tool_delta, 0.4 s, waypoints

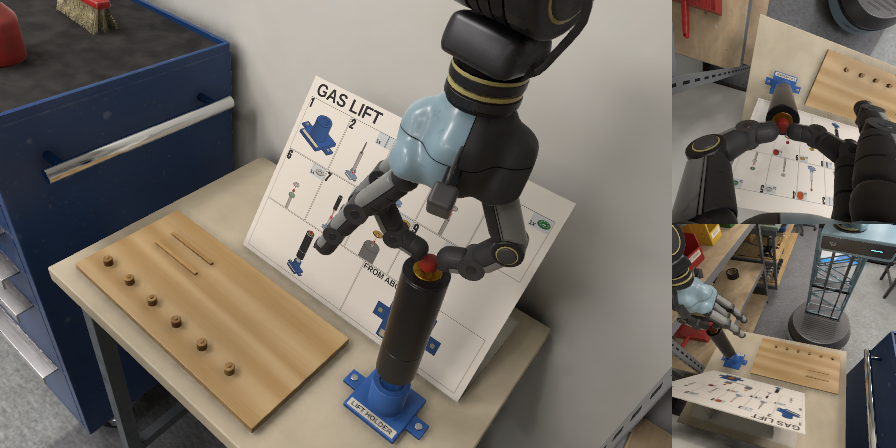R 134 362 383, 0 100 1, -91 -1 42, 9, tips 0 -19 158, 30 99 175, 0 13 160, -30 99 175. Camera 1393, 7 65 76, 99 -11 0

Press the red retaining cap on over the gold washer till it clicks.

R500500504500500500491t500509495i500500500m500486492r500500500
